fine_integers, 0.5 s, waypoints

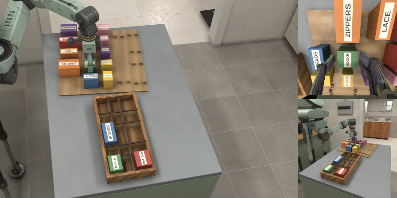R 579 64 950, 0 0 -100, 9 100 0, 69. Base. Camera 462 -1129 2136, 21 61 -76, 97 -23 8
57894,6449,95025,1440,31353,24,6853,0,0,0

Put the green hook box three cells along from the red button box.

57890,6442,95043,1441,31351,24,4451,-1,6,0
